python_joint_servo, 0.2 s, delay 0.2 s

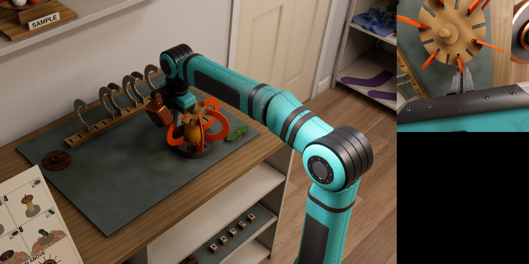R joints -5 -2 100 -1 79 -94, 649 44 156, 4 -1 -100, -99 -15 -4, 3. Base. Camera -365 741 1176, 60 -46 -65, -59 -81 3
arm.servo_j([-0.079, -0.027, 1.741, -0.012, 1.385, -1.637])
arm.gripper.move(0.003)
base.move(0.000, 0.000, 0.000)

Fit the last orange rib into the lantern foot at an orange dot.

arm.servo_j([-0.081, -0.005, 1.725, -0.016, 1.416, -1.609])
arm.gripper.move(0.000)
